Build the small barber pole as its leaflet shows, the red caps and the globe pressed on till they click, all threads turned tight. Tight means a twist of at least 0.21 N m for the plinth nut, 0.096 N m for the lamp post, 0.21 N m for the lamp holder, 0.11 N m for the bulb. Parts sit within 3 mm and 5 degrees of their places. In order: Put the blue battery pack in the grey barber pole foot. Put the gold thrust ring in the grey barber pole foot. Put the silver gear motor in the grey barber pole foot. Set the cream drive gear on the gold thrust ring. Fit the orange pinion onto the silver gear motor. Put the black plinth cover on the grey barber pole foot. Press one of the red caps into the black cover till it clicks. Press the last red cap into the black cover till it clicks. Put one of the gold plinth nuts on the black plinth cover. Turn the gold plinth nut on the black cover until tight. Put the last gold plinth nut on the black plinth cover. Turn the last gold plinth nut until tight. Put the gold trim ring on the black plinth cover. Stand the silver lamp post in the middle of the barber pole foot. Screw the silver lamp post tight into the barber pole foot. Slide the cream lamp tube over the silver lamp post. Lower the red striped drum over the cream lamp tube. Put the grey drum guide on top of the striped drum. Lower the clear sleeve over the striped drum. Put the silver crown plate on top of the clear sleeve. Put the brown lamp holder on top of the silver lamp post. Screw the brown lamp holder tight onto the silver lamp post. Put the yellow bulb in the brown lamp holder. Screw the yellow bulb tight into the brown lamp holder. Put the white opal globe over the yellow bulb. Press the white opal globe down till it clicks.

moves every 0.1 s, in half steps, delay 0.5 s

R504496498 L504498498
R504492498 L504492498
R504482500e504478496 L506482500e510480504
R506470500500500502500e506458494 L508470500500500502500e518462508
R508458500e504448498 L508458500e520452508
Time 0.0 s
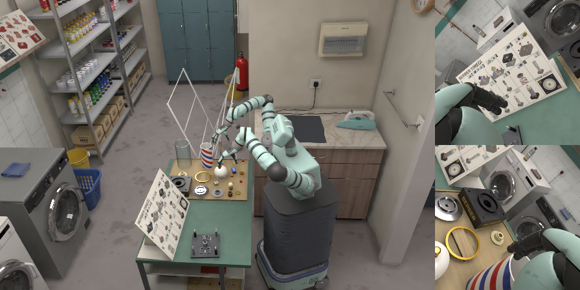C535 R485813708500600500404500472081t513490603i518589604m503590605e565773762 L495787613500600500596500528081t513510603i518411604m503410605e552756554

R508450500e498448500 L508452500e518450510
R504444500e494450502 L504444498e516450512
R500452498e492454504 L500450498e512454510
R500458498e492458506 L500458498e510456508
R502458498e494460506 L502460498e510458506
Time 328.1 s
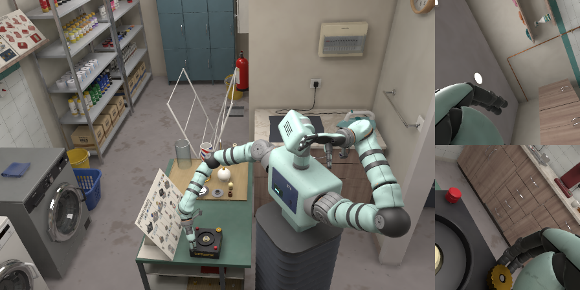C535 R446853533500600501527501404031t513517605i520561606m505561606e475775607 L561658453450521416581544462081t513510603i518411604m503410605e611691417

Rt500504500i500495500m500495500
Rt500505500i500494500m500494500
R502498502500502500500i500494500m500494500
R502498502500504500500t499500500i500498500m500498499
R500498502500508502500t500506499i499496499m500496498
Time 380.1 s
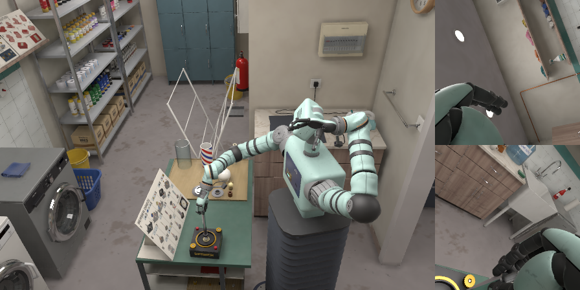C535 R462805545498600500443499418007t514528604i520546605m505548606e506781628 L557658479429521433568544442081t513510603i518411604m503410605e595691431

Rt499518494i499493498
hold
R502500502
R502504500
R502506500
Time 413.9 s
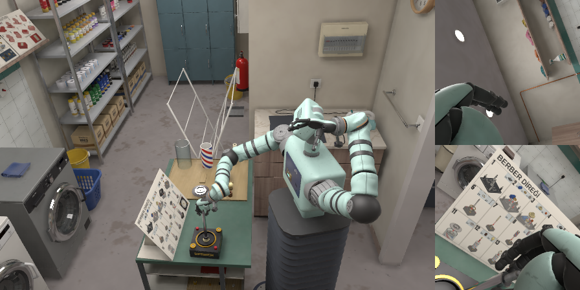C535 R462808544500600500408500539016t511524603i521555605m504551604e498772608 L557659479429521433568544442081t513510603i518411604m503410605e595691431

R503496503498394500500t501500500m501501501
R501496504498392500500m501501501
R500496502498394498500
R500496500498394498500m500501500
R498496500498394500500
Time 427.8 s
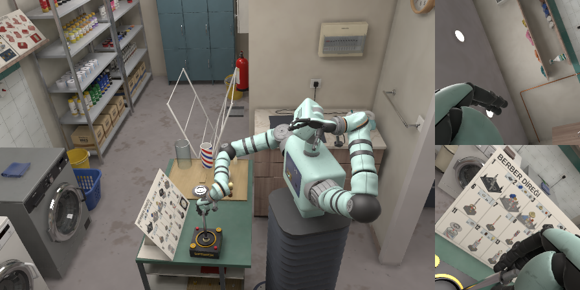C535 R462809545500600500408500538012t510526604i520551606m505549604e495764610 L557658479429521433568544442081t513510603i518411604m503410605e595691431

R501496504500494500500m500501501
R500496502500462500500
R502498502498422500500t501500500i500499499
R503498505498402500500m500501500
R501496506498394500500
R501496506498392500500
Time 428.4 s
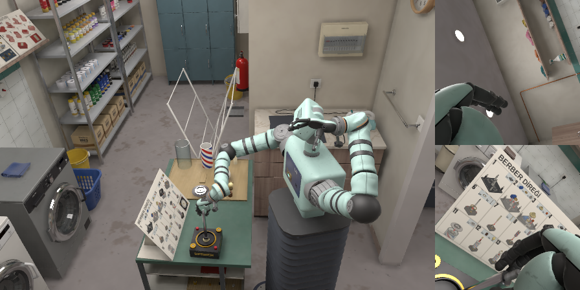C535 R462809544500600500407500538017t512524604i520555606m505553604e495764610 L557659479429521433568544442081t513510603i518411604m503410605e595691431

R503496503498394500500
R500496502498394500500
R500496500498394498500
R498496500498394498500
R498496500498394500500
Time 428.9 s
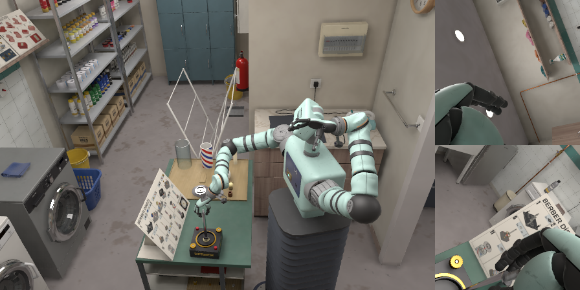C535 R462809544501600501405501470017t513524604i520554605m505554605e498766625 L557659479429521433568544442081t513510603i518411604m503410605e595691431

R500496500498394498500
R502494500498394498500
R504494499498394498500
R504496499500394500500
R504496499500394500500
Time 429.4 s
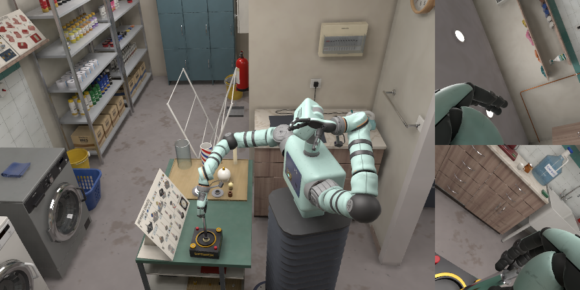C535 R462809545500600501474501403017t513524604i520554605m505555605e499763632 L557658479429521433568544442081t513510603i518411604m503410605e595691431

R504496499502394500500
R504496499502424500500
R504496501502468502500
R503496503
hold
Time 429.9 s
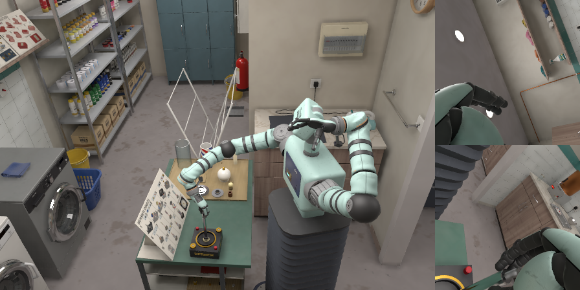C535 R462809545500600499567500426017t513524604i520554605m505555605e495762611 L556658479429521433568544442081t513510603i518411604m503410605e595691431

R501496506500500500500m500499500
Rt500504500i500496500m500495500
hold
Rt500504500m500495500
Ri500496500m501500500
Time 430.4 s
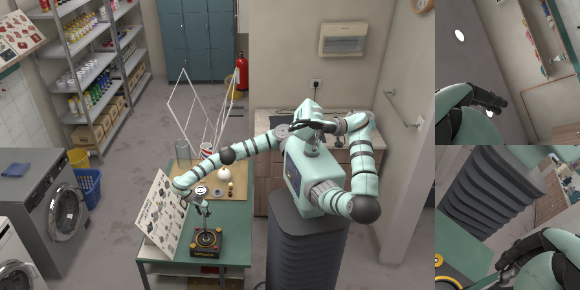C535 R462809544500600500596500471017t513524604i520554605m505555605e494758593 L557659478429521433568545442081t513510603i518411604m503410605e595691431

Ri499500500m500499500
Rt500509497i499497499m500496498
Rt501514495i498495498m499493497
hold
Ri499494498m499493497
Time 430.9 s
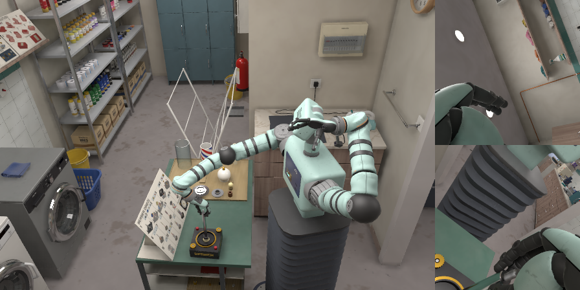C535 R462809545500600500596500471012t513527604i520551605m505551605e494758593 L557658479429521433568544442081t513510603i518411604m503410605e595691431

R502496502500502500500m500493497
R502496502500508500500
R502496502500514500500
R502496502500540500500
R503498503500578500500
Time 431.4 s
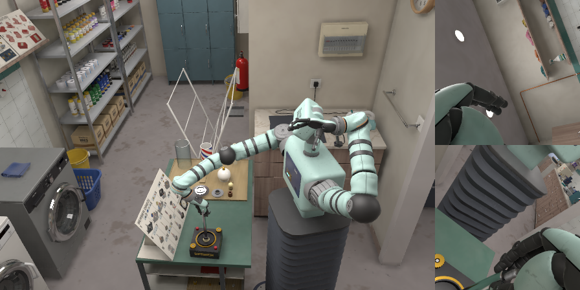C535 R462809545500600500596500471009t513529604i520550605m505550605e494758593 L557658479429521433568544442081t513510603i518411604m503410605e595691431

R503498503500598500500
R503496503498604500500t501514496i499494498
R501498504498604500500t501516495i499493498m499493497
R500498502498604500500t502517494i498492497m499492496e519498588
R502498502498604500500m499491496
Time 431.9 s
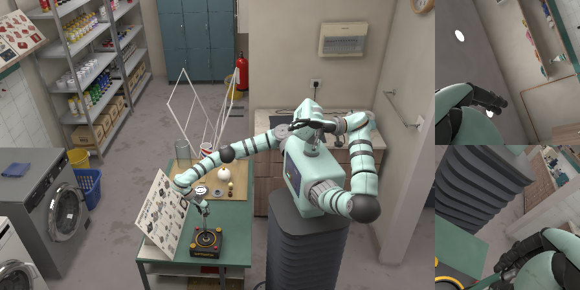C535 R462809545500600501586500449009t513528604i520550605m506549605e494759598 L557658479429521433568544442081t513510603i518411604m503410605e595691431

R502498502498604500500
R500498500500604500500e506484529
R500498500500604500500
R500498502498606502500
R500498502500606502500
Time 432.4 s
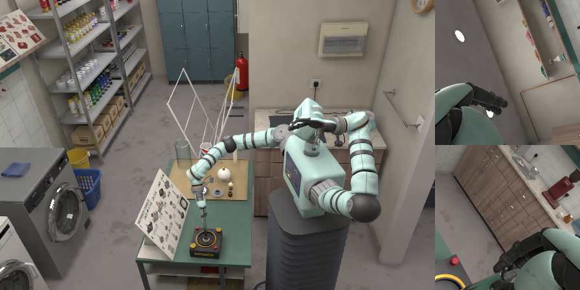C535 R462809545500600501505501400008t512529604i520550605m505550605e497763626 L557658479429521433568544442081t513510603i518411604m503410605e595691431

R498498502500606502500
R498498502502606502500
R498498502502604502500
R498498502502604502500
R498496502502574502500
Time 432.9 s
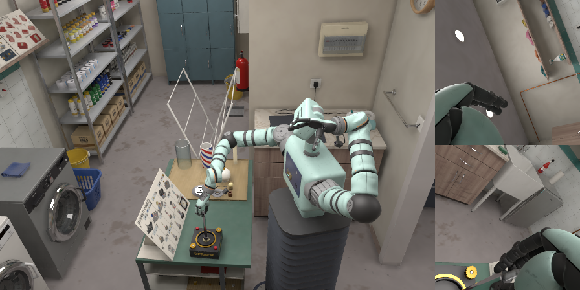C535 R462809545501600500419501441008t512529604i520550605m504549605e499760632 L557658479429521433568544442081t513510603i518411604m503410605e595691431

R498496502504530501500
hold
hold
Rt503515494m500493496
Rt501507498i500497499m500497499
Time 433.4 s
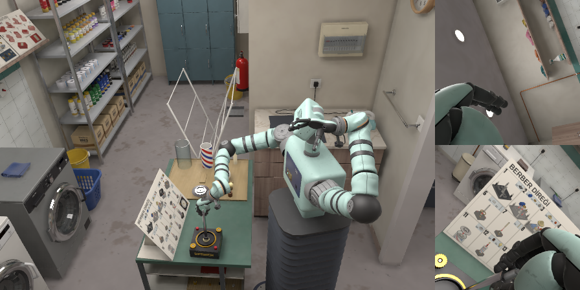C535 R462809544500600498405501532008t512529604i520549605m504549605e495762614 L557659479429521433568544442081t513510603i518411604m503410605e595691431

Rt500499500i500501500m500501500
hold
R501498504t500499500i500502500m500502500
Rt500499500i500503500m500503500
Rt500499500
Rt500499500i500501500
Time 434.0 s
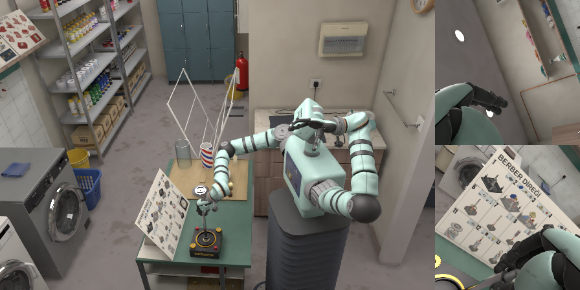C535 R462809544500600500408500538009t512528604i520549605m504549605e494761610 L557659479429521433568544442081t513510603i518411604m503410605e595691431

hold
R502496502500498500500t500499499
R502496502500492500500
R503498503498462500500
R503498503498424500500t501500500i500501500m500501500
R503496503500402500500t501500501m501501500
R501496506500394500500
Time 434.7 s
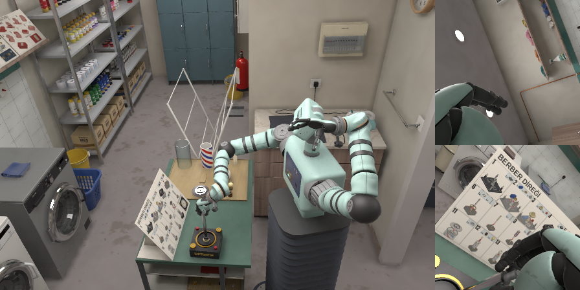C535 R462809545500600500408500538015t512525604i520553605m504553605e494761610 L557659479429521433568544442081t513510603i518411604m503410605e595691431

R501498504498392500500i500501500
R502496502498392500500
R502496502498392498500
R500496502498394498500
R498494500496396499500
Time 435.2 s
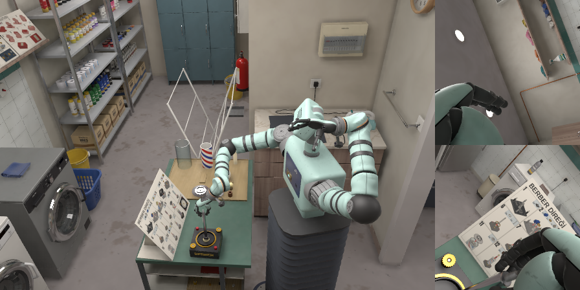C535 R462809544500600501400501490016t512524604i520553605m505554605e496764621 L557659479429521433568544442081t513510603i518411604m503410605e595691431

R500494500498394498500
R500496500498394498500
R502496498498394498500
R503496497498392498500
R504496499500392500500
